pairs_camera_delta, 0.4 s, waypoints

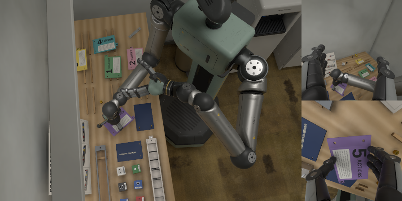R -205 125 1732, -1 34 94, -67 -70 24, 79, tips 0 -50 145, 23 48 147, 0 48 147, -23 48 147. L -72 -95 1238, -89 -28 36, 39 -88 27, 126, tips 0 76 145, 23 -74 147, 0 -74 147, -23 -74 147. Base. Camera 1758, -1 -33 -94

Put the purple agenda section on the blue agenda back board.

R: position x=+89 y=-23 z=+6 rotation rx=+0.3 ry=-9.1 rz=-26.9 grip=-15 thumb thumb_x=+0 thumb_y=+15 thumb_z=-1 index index_x=+0 index_y=-7 index_z=+0 middle middle_x=+0 middle_y=-7 middle_z=+0 ring ring_x=+0 ring_y=-7 ring_z=+0 | L: position x=+0 y=+1 z=+0 rotation rx=+0.0 ry=+0.1 rz=-0.1
